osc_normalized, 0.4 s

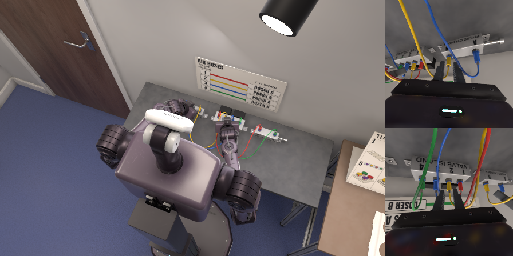R 529 -25 100, 68 26 -68, -36 93 0, 21. L 529 147 100, 52 -24 -82, 42 91 -1, 21. Base. Camera -203 -240 1642, 37 21 -90, 38 -92 -6

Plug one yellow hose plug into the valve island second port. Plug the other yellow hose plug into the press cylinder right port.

[-0.354, -0.133, 0.404, -0.002, -0.021, 0.000, 0.23, -0.331, 0.153, 0.416, -0.083, -0.174, -0.005, 0.21, 0.000, 0.000, 0.000]
